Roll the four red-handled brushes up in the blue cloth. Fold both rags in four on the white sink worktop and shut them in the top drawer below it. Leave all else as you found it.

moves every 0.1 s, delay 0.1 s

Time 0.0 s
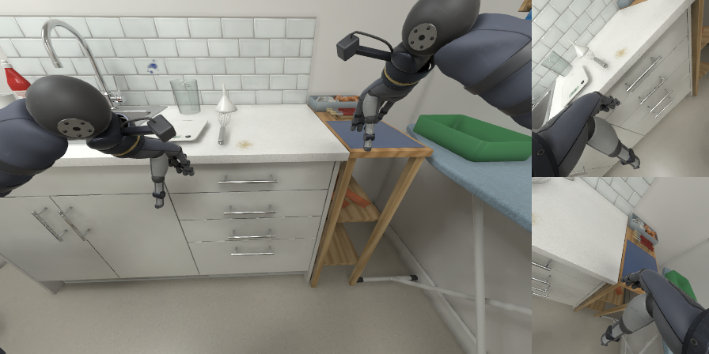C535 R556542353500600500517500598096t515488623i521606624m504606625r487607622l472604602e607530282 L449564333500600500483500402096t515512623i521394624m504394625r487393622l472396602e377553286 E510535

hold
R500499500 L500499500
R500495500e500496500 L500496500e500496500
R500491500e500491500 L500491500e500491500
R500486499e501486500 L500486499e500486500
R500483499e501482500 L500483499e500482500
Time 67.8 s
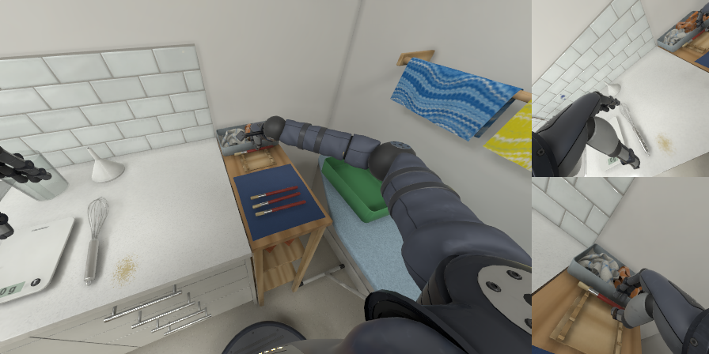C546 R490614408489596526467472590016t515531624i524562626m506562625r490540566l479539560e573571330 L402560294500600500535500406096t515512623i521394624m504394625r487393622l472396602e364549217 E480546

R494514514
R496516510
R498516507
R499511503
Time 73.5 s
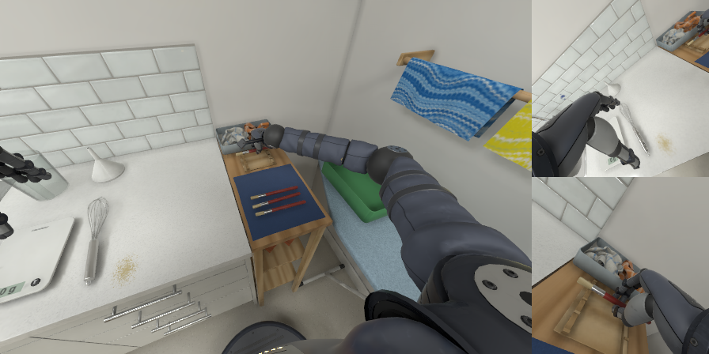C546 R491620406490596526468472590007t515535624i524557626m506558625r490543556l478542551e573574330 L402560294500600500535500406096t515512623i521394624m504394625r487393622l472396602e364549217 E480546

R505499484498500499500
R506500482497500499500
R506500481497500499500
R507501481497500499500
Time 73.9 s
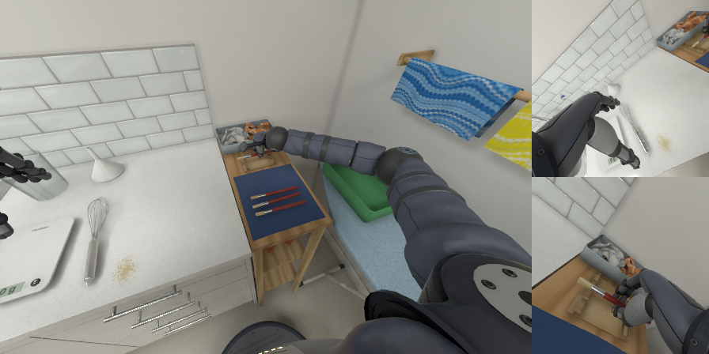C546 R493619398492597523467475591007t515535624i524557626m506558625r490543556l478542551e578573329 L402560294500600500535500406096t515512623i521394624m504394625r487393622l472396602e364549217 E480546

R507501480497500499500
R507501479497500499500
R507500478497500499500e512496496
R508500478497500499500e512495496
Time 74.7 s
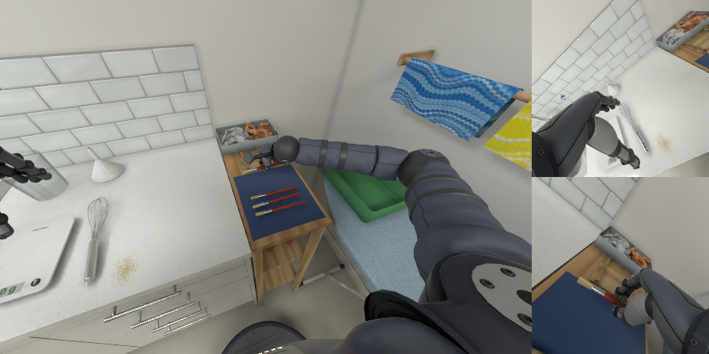C546 R500620378494599515467484593007t515535624i524557626m506558625r490543556l478542551e589572324 L402560294500600500535500406096t515512623i521394624m504394625r487393622l472396602e364549217 E480546

R509500475496500498500
R509500475497499498500
R509501475497500499500
R508501475496500499500
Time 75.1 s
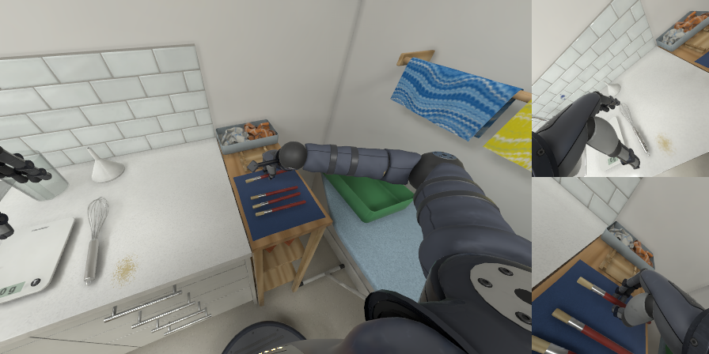C546 R504620367496599510466489594007t515535624i524557626m506558625r490543556l478542551e594572321 L402560294500600500535500406096t515512623i521394624m504394625r487393622l472396602e364549217 E480546

R508501476496500499500
R508500477497500499500e510495495
R508500477497500498500
R507500477497500499500
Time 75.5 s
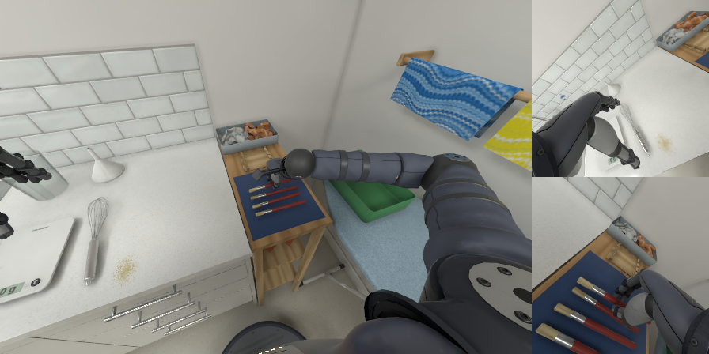C546 R508621358498600506466493594007t515535624i524557626m506558625r490543556l478542551e597571319 L402560294500600500535500406096t515512623i521394624m504394625r487393622l472396602e364549217 E480546

R508501478497500499500
R508501479497500499500
R507501480497500499500
R506501481
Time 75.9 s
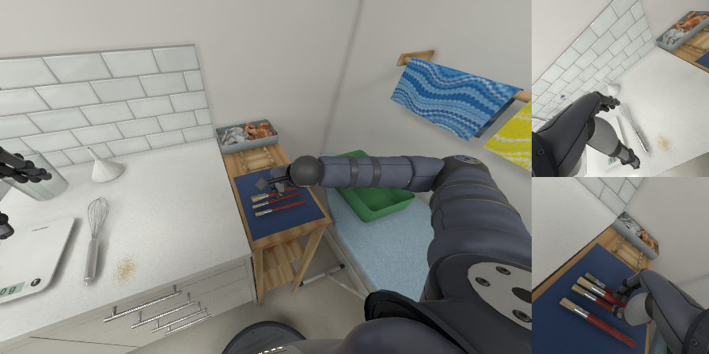C546 R511621347499600502466498594007t515535624i524557626m506558625r490543556l478542551e601570317 L402560294500600500535500406096t515512623i521394624m504394625r487393622l472396602e364549217 E480546

R506502481499500499500
R506503482t502509497m500497499
R506504483499500500500
R506504484
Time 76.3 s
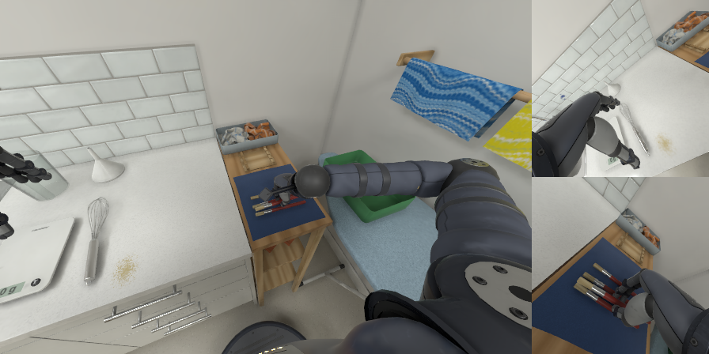C546 R514622339500600501466499594007t515535624i524557626m507558625r490543556l478542551e604571314 L402560294500600500535500406096t515512623i521394624m504394625r487393622l472396602e364549217 E480546

R505505486
R504506489
R503508491
R502511494e501500499
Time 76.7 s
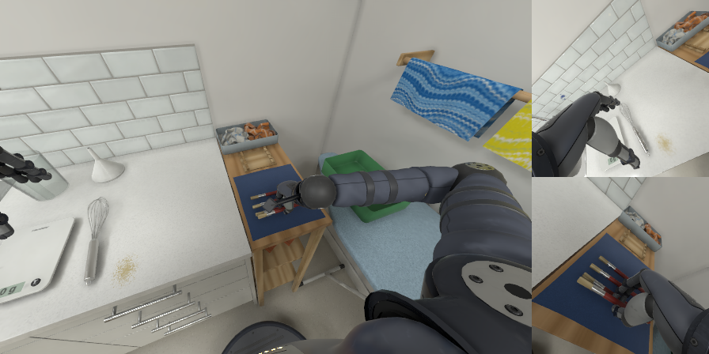C546 R516624335500600500466500594007t515535623i524557626m507558625r490543556l478542551e605571313 L402560294500600500535500406096t515512623i521394624m504394625r487393622l472396602e364549217 E480546

R501512498
R500508500
hold
hold
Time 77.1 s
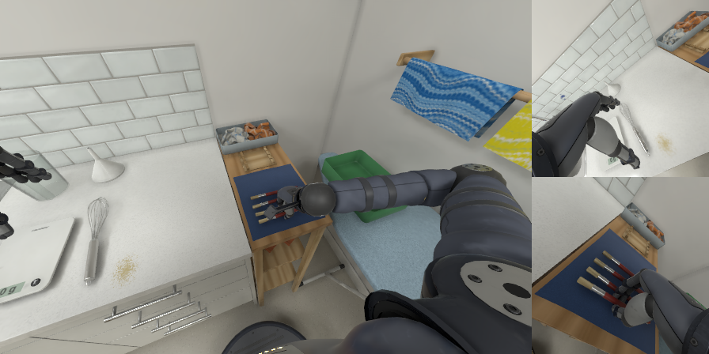C546 R516628333500600500466500594007t515535623i524557626m507558625r490543556l478542551e606572312 L402560294500600500535500406096t515512623i521394624m504394625r487393622l472396602e364549217 E480546

hold
R500500500500499500500
R500501500
hold
R500501500
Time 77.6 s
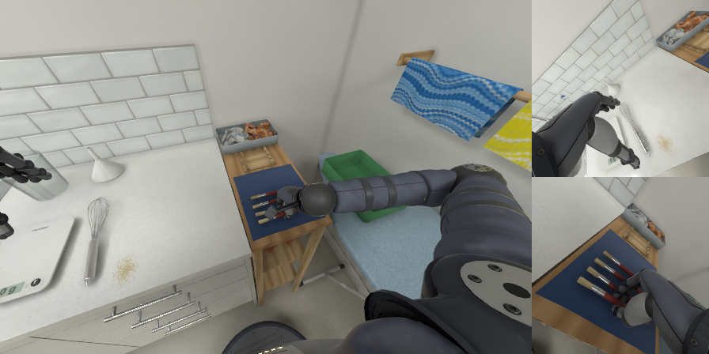C546 R516628333500600500466500594007t515535623i524557626m507558625r490543556l478542551e606572312 L402560294500600500535500406096t515512623i521394624m504394625r487393622l472396602e364549217 E480546

hold
hold
Rt501504499i499497499m500498500
Rt500501500i500499500m500501500
Rt500499500i500502500m500502500
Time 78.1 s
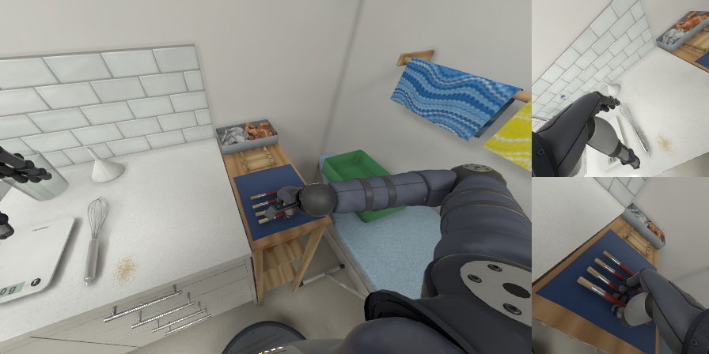C546 R516628334500600500466500594008t515535624i524557626m507558626r490543556l478542551e606572312 L402560294500600500535500406096t515512623i521394624m504394625r487393622l472396602e364549217 E480546

Rt500498500i500503500m500503500
Rt500498500m500503500
hold
Rm500503501
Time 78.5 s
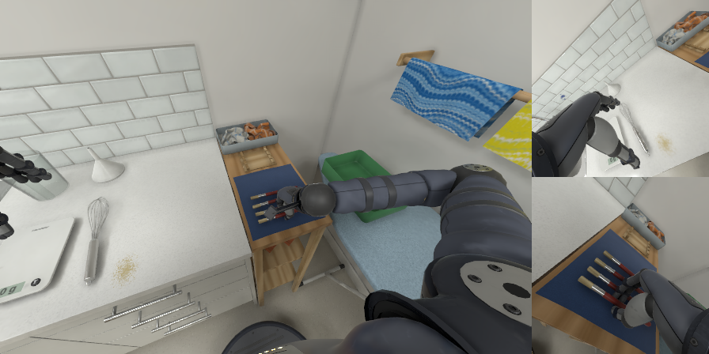C546 R516628333500600500466500594012t515533624i524560626m507559625r490543556l478542551e606572312 L402560294500600500535500406096t515512623i521394624m504394625r487393622l472396602e364549217 E480546

Rt500501500
Rm500503501
hold
hold
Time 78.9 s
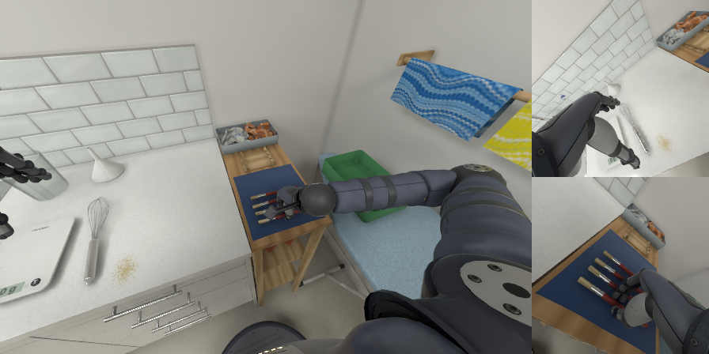C546 R516628333500600500466500594013t515533624i524560626m507562625r490543556l478542551e606572312 L402560294500600500535500406096t515512623i521394624m504394625r487393622l472396602e364549217 E480546

hold
hold
R500498501
R500494500
R500490500i500503500r500499501l500499501
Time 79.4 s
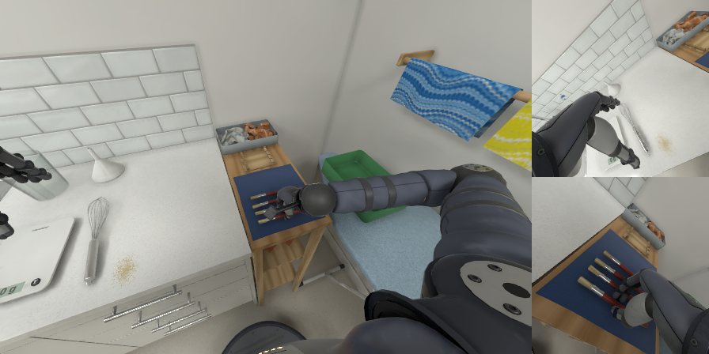C546 R516628334500600500466500594013t515533624i524560626m507562626r490543556l478542551e606572312 L402560294500600500535500406096t515512623i521394624m504394625r487393622l472396602e364549217 E480546

R500488500t500499500r500499502l500500503
R500492500i500502499r500498506l500499504
Rm500499499r500499504l501498506
Rr500499506
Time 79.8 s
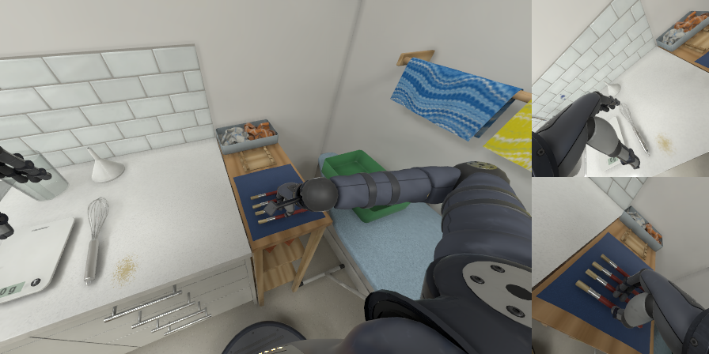C546 R516624333500600500466500594015t515532624i524563625m507563626r490541560l478541555e606571313 L402560294500600500535500406096t515512623i521394624m504394625r487393622l472396602e364549217 E480546

Rr500499505l501500502
Rt500494500i500504500m500505500r500499503l500500502
R500498501t500486500i500513500m500514500r500500502
R499497502t500479500i500520500m500521500r500500501
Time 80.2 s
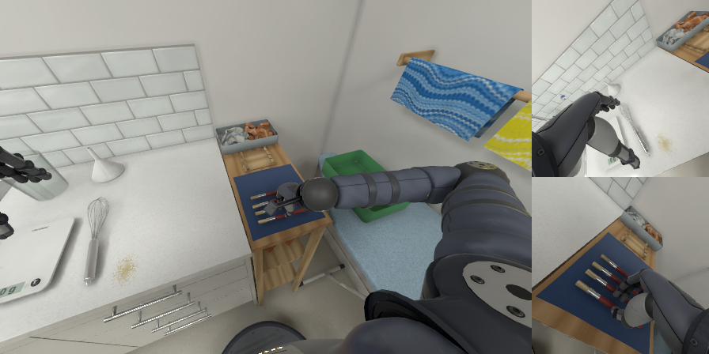C546 R516624333500600500466500594018t515531624i524564625m507563625r490540565l478540558e606571313 L402560294500600500535500406096t515512623i521394624m504394625r487393622l472396602e364549217 E480546

R499497503t500475500i500524500m500525500l501499501
R499497504t500474500i499525500m500525500
R499496504t500479499i499522499m500522500
R499496504t500486499
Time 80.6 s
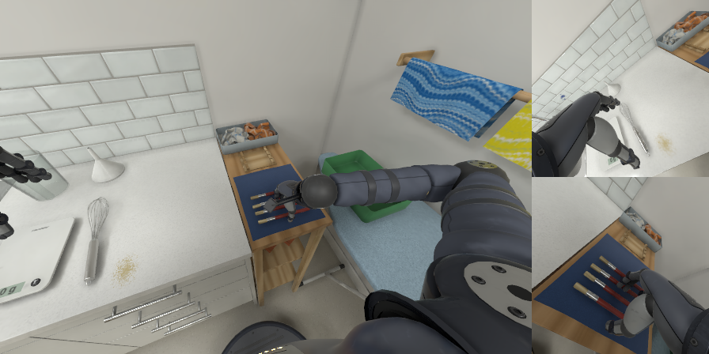C546 R516623335500600500466500594075t515502625i524593626m507593625r490540566l479539560e606570313 L402560294500600500535500406096t515512623i521394624m504394625r487393622l472396602e364549217 E480546

R499497505499500499500t500493499i500505499
R498497505498500499500
R497496506497500499500
R498497507497500499500
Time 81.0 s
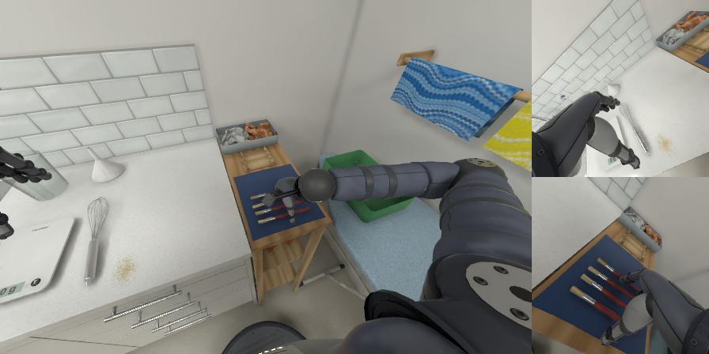C546 R515622337501600499466502594096t515488623i523606624m507606625r490540566l479539560e605570314 L402560294500600500535500406096t515512623i521394624m504394625r487393622l472396602e364549217 E480546

R498498508497500499500
R497499508
R497499509498500499500
R497499509497500499500
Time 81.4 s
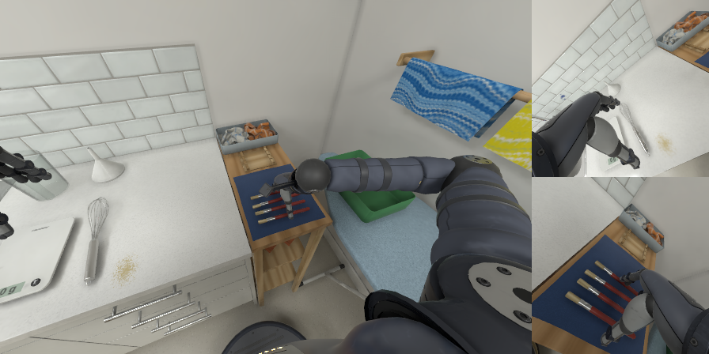C546 R514621340502600495466506594096t515488623i524606624m507606625r490540566l479539560e603569316 L402560294500600500535500406096t515512623i521394624m504394625r487393622l472396602e364549217 E480546

R497499509497500499500
R498500509497500499500
R498501508
R498501507498500499500
